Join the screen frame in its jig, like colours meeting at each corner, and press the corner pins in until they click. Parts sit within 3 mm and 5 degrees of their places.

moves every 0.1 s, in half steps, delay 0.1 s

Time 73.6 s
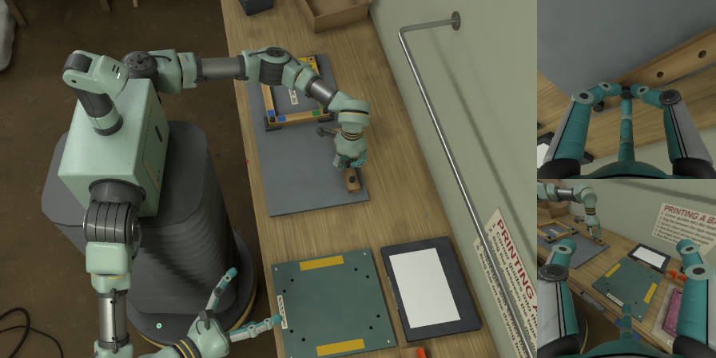C559 R477764333575525562551538423142t500418647i571541647m429541647e393806306 L543824459500600500485500599015t500515647i514492647m487492647e490767506

Lt500490494i488507493m513508492
Lt500481488i476514483m524514482
Lt500475483i470518475m531518474
L497496501i470518476
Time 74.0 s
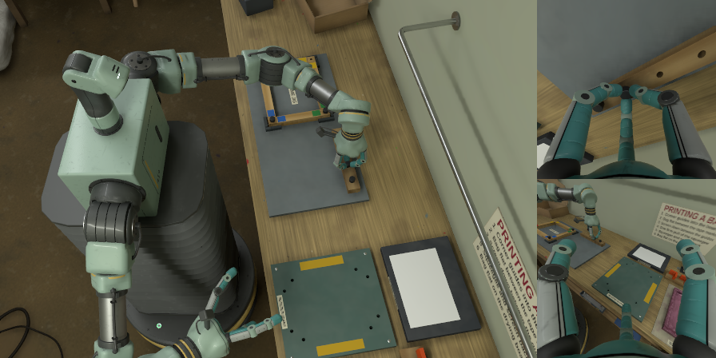C559 R477764333575525562551538423142t500418647i571541647m429541647e393806306 L543824459500600500485500599011t500512646i513492646m488493646e490767506

L497486501t500477485i471517477m530517476
L497472501
L497448501
L495432507499500497500
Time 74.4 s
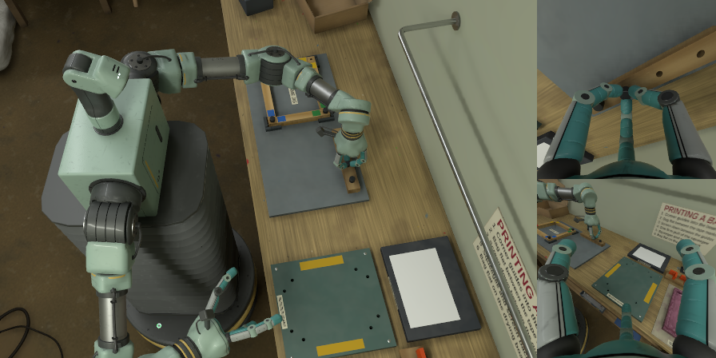C559 R477764333575525562551538423142t500418647i571541647m429541647e393806306 L543823459500600500485500599011t500512645i512492645m489493646e490765506

L490428533495500487500
L483438569489500471500
L475454607483498453500
L467468634480498441500
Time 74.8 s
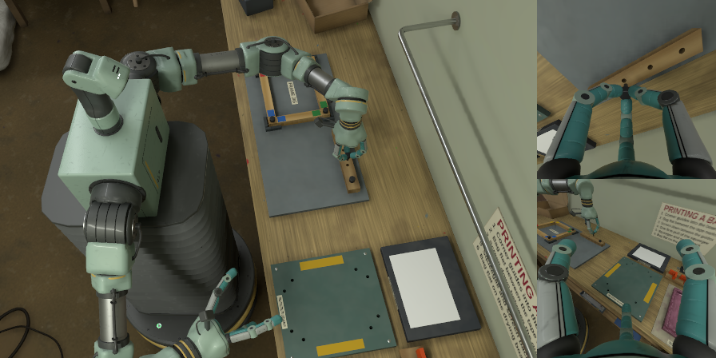C559 R477764332575525562551538423142t500418647i571541647m429541647e393806306 L542813463508600497486504599011t500512645i512492645m489493646e486763519

L463476645484498436500
L461482649492498440500
L462484647499498452500
L466488647506498467500
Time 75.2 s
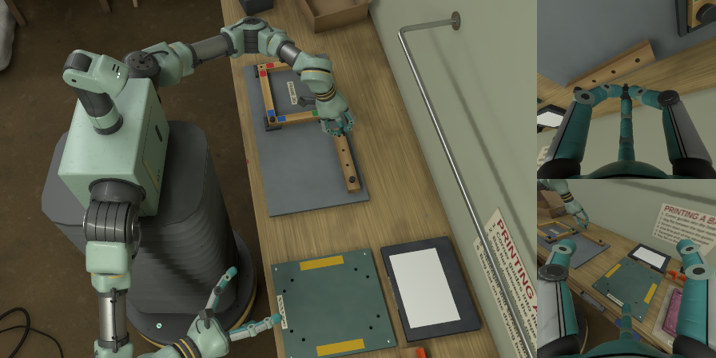C559 R477764333575525562551538423142t500418647i571541647m429541647e393806306 L538809483536593490487515598011t500512645i512492645m489493646e472769541

L468490648512498481500
L470494648515498491500
L468496648517496496500
L468500648515496500500
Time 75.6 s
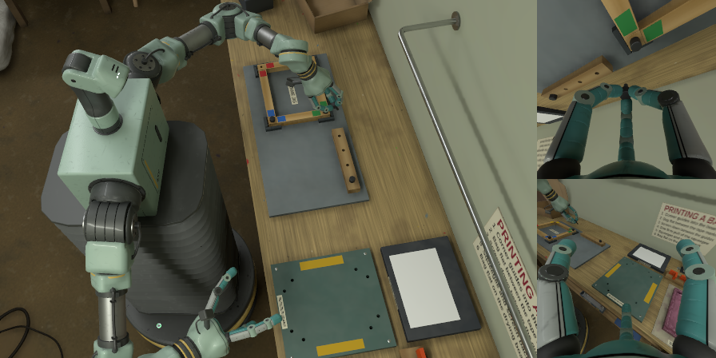C559 R477764333575525562551538423142t500418647i571541647m429541647e393806306 L533808508550587496488512599011t500512645i512492645m489493646e451768560

L470500648516496503500
L469502650516496509500
L472502649513496521500
L474506650511496535500
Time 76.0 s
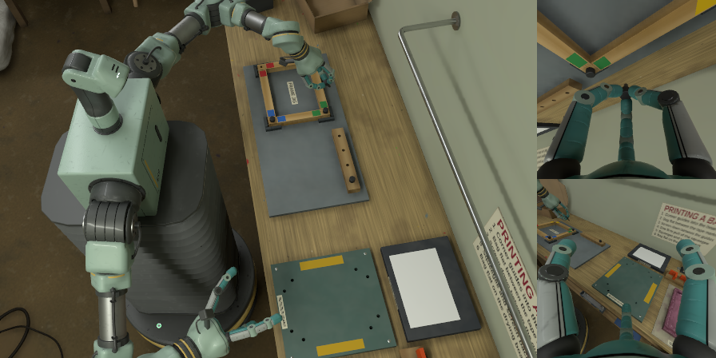C559 R477764333575525562551538423142t500418647i571541647m429541647e393806306 L528808531548588504486503599011t500512645i512492645m489493646e440763567

L475508651504496552500
L477512647497498562500
L478514630491500561500
L480518609489500554500
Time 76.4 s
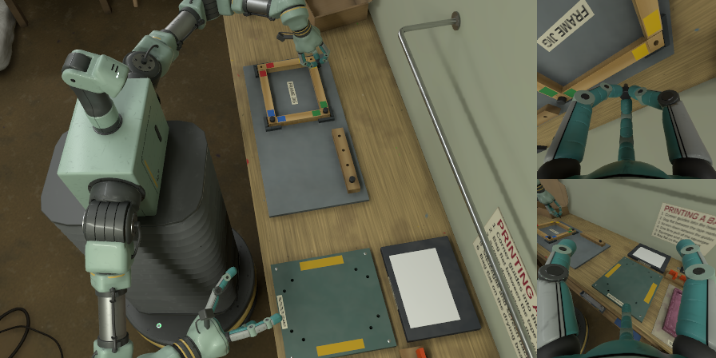C559 R477764333575525562551538423142t500418647i571541647m429541647e393806306 L524811555523597506484497599011t500512645i512492645m489493646e443759566

L484520581489500539500t500478486i471519476m530516476
L487520553492500527500
L492514529
hold
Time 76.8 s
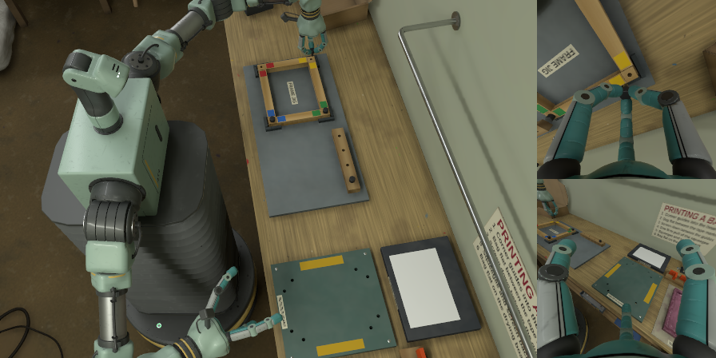C559 R477764333575525562551538423142t500418647i571541647m429541647e393806306 L521814567502600500485500599011t500512645i512492645m489493646e450758563

hold
hold
hold
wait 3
L499498497
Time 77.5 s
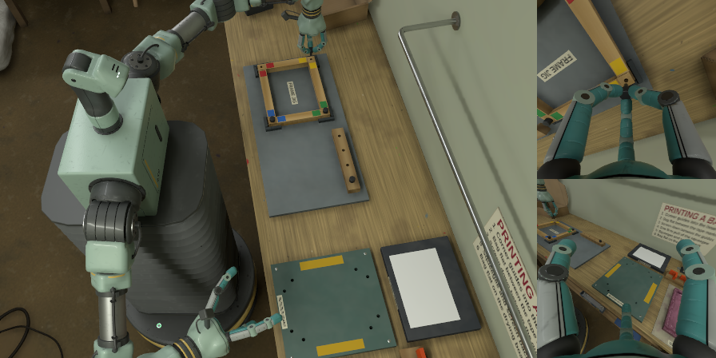C559 R477764333575525562551538423142t500418647i571541647m429541647e393806306 L521815568500600500485500599011t500512645i512492645m489493646e450758562

hold
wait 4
L498508499
L500518500
L500524500
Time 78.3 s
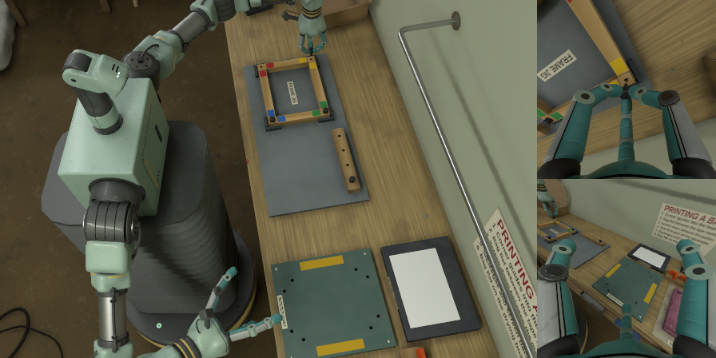C559 R477764333575525562551538423142t500418647i571541647m429541647e393806306 L521816568500600500485500599011t500512645i512492645m489493646e450758562

L500522500
L500520500
L498520499
L498514499
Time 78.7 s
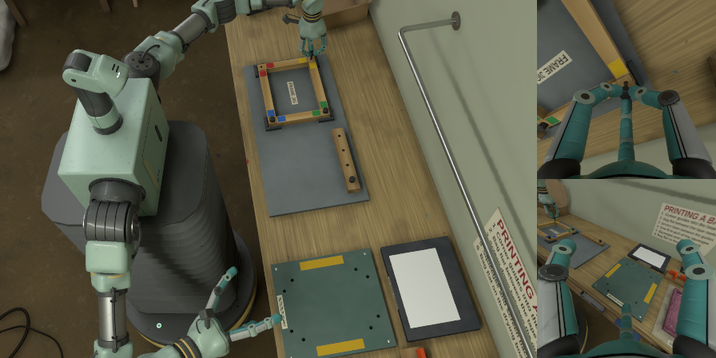C559 R477764333575525562551538423142t500418647i571541647m429541647e393806306 L521820568500600500485500599011t500512645i513492645m489493646e451760562

hold
hold
hold
L497500501
L497502503
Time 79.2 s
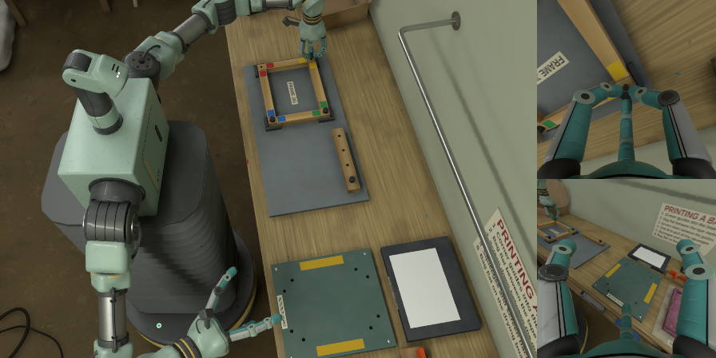C559 R477764333575525562551538423142t500418647i571541647m429541647e393806306 L521821568500600500485500599011t500512645i513492645m489493646e451761562

L497506503
L497510501
L498516499
L498522499
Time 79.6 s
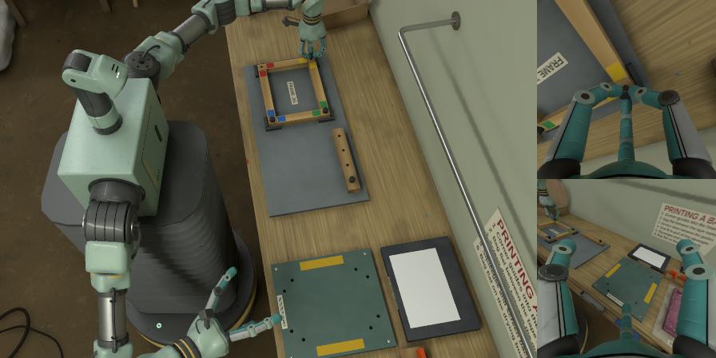C559 R477764333575525562551538423142t500418647i571541647m429541647e393806306 L521822568500600500485500599011t500512645i513492645m489493646e451761561

L498526499
L498524499
L498524499
hold
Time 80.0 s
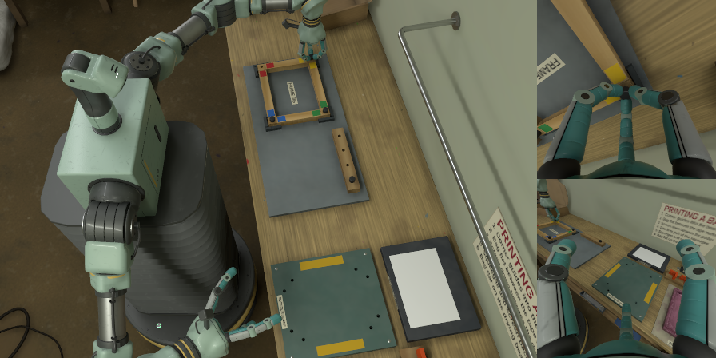C559 R477764333575525562551538423142t500418647i571541647m429541647e393806306 L521825568500600500485500599010t500512645i513493645m489494645e451763561

L498510499t500478487i470517477m530515477
L498500499
hold
L498500499
hold
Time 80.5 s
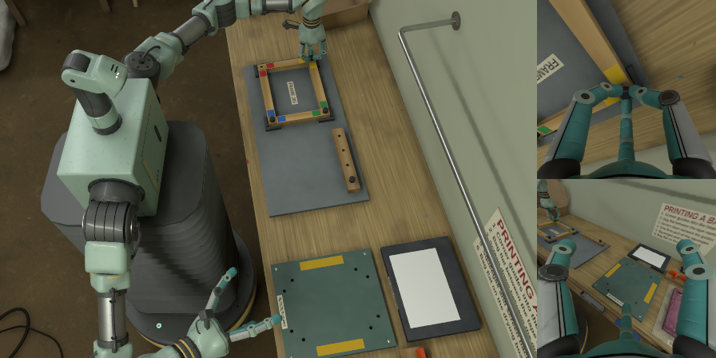C559 R477764333575525562551538423142t500418647i571541647m429541647e393806306 L521825568500600500485500599010t500512645i513493645m489494645e451763561

L498500499
hold
hold
L498498499
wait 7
Lt500484491i478513485m522511485
Lt500495498i493504497m507503497
Lt500501500i501500500m499500500
Lt500502500i502499500m498499500
Lt500503500i502499500m498498500
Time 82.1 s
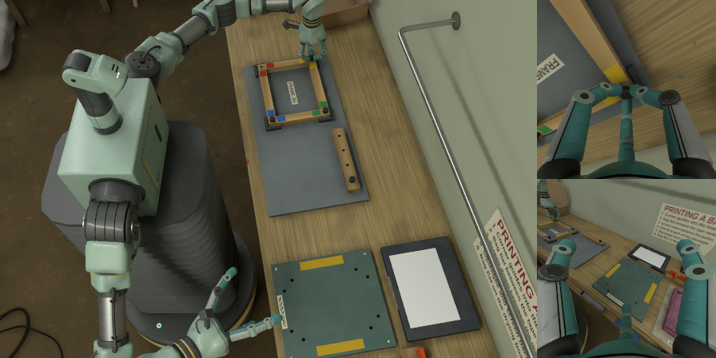C559 R477764333575525562551538423142t500418647i571541647m429541647e393806306 L521825568500600500485500599014t500514646i514492646m487493646e451762561

Lt500504500i503498500m497498500
hold
Lm497499500
Lt500501500i500499500m498499500
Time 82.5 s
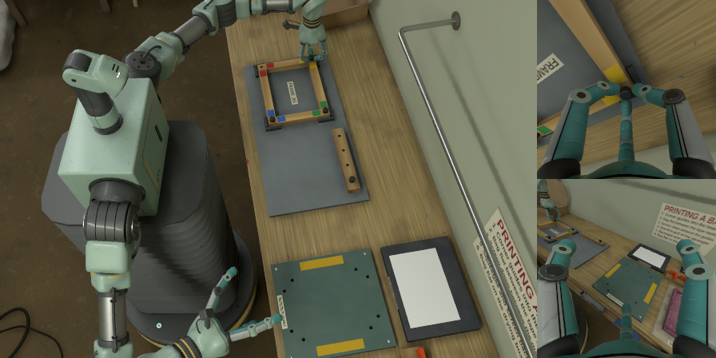C559 R477764333575525562551538423142t500418647i571541647m429541647e393806306 L521825568500600500485500599022t500519646i517490646m484491646e451762561

Lt500501500
L498494499t500502500i501500500m498499500
L498486499i501500501
L498474499m499499501
L498454499t500501501m499499501
L499438493502500496500
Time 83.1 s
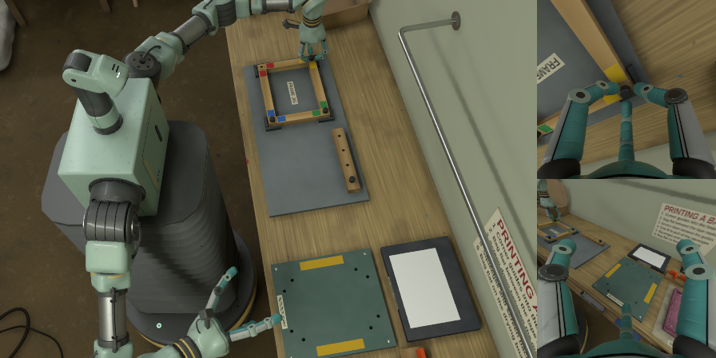C559 R477764333575525562551538423142t500418647i571541647m429541647e393806306 L521823568500600500485500599026t500520646i518490647m482490646e451761562

L502432466505500485500t500501500
L507436433509500469500
L510450397512500453500
L514462373511500439500
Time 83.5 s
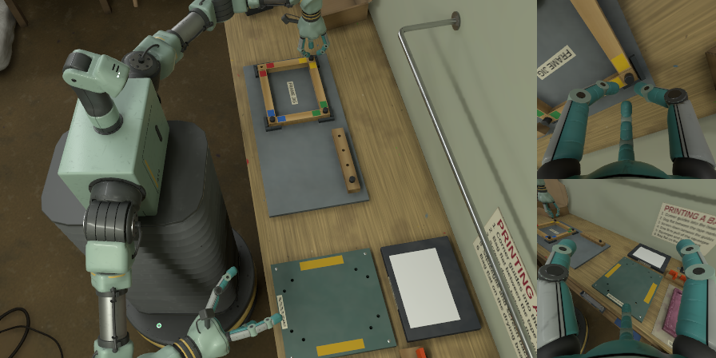C559 R477764333575525562551538423142t500418647i571541647m429541647e393806306 L522814563509600503485498599027t500522646i518490647m482489647e445759565

L515472356506502437500
L518478349499502438500
L520482345492504453500
L521486343487504466500
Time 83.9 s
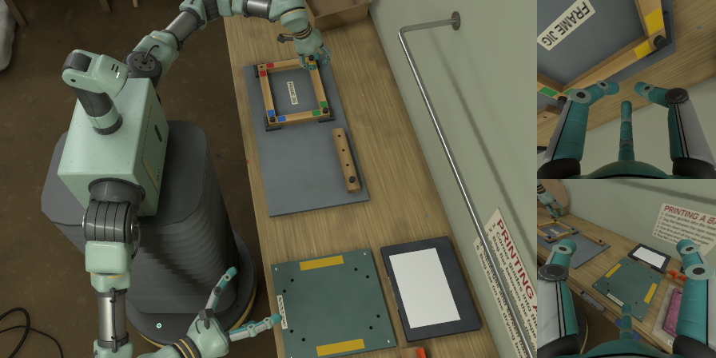C559 R477764333575525562551538423142t500418647i571541647m429541647e393806306 L526809542540591508485498599027t500522646i518490647m482489647e439763567

L523490344484504482500
L524492345482504492500
L525494347482504496500
L525496347482504501500
